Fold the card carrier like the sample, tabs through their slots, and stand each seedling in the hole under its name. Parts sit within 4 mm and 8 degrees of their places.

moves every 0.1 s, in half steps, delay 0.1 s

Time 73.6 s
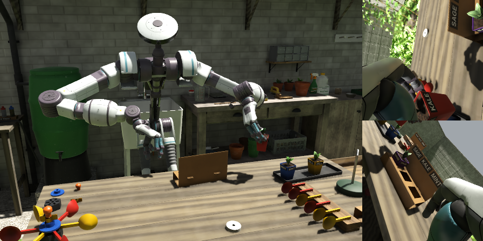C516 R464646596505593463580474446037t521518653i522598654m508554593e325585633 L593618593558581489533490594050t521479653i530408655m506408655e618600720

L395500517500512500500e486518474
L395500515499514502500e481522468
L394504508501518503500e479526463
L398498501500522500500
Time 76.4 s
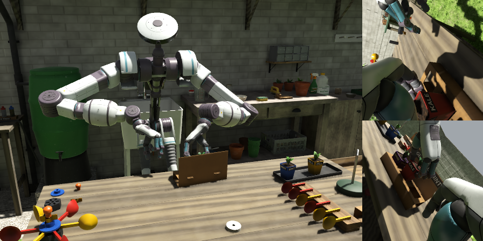C516 R464646596505593463580474446037t521518653i522598654m508554593e325585633 L523646579528581449593489535050t521479653i530408655m506408655e600618699

L500534500
L499524502
L499510502
L500502500
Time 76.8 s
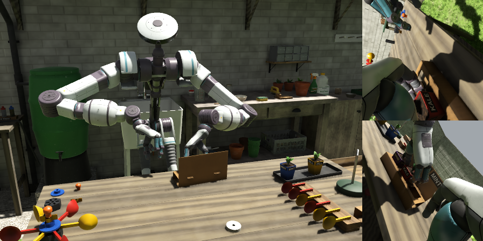C516 R464646596505593463580474446037t521518653i522598654m508554593e325585633 L523651579528581449593489535050t521479653i530408655m506408655e599620701

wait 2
Lt499493499i500505499m500503499
Lt500498500i500502500m500501500
Lt500501500i500499500m500499500
hold
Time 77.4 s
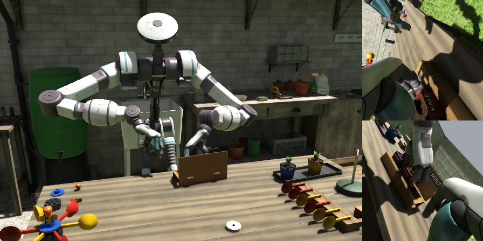C516 R464646596505593463580474446037t521518653i522598654m508554593e325585633 L523651579528581449593489535051t521480654i530408655m506408655e599620701

Li500499500m500499500
Lt500501500i500499500m500499500
Lt500503500i500497500m500497500
Lt500505500i500496500m500496500
